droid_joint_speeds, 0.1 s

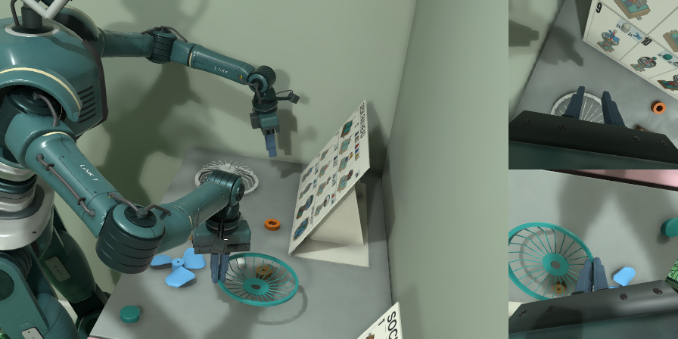R joints 66 54 -86 112 -109 81 -35, 398 -219 78, 0 1 -100, -100 -9 0, 5. L joints 74 45 -84 75 -106 72 -147, 586 308 112, 21 1 -98, 3 -100 0, 32. Torso joints 444. Base. Camera 273 -1269 882, 15 87 -46, 99 -13 8

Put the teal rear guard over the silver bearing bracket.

[0.22, -0.31, 0.05, 0.15, 0.16, 0.29, -0.27, 1.00, 0.00, 0.00, 0.00, 0.00, 0.00, 0.00, 0.00, 0.71, 0.000, 0.000, 0.000, 0.00]
